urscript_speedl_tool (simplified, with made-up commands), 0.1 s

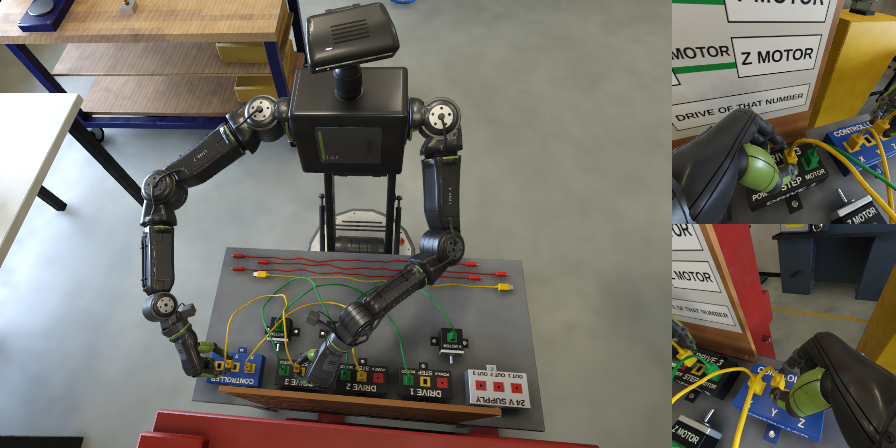R -358 1052 167, 65 76 -3, -5 0 -100, 6, tips 16 32 124, 16 60 125, 7 45 62, -10 43 55, -22 43 50. L -171 1055 153, -63 77 9, 14 0 99, 5, tips 16 -32 124, 16 -61 126, 7 -45 62, -10 -43 56, -22 -43 50. Base. Camera 1137, -7 88 47, 100 8 0

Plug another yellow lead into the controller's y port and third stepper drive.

right: speedl(in_tool([-0.016, 0.000, 0.019, 0.00, 0.00, 0.00]), a=5)
right: rq_move(255)
right: set_thumb([0.000, 0.000, 0.000])
right: set_index([0.000, 0.000, 0.000])
right: set_middle([0.000, 0.000, 0.000])
right: set_ring([0.000, 0.000, 0.000])
right: set_little([0.000, 0.000, 0.000])
left: speedl(in_tool([-0.020, 0.000, 0.024, 0.14, 0.03, 0.02]), a=5)
left: rq_move(255)
left: set_thumb([0.000, 0.000, 0.000])
left: set_index([0.000, 0.000, 0.000])
left: set_middle([0.000, 0.000, 0.000])
left: set_ring([0.000, 0.000, 0.000])
left: set_little([0.000, 0.000, 0.000])
set_base([0.000, 0.000, 0.00])
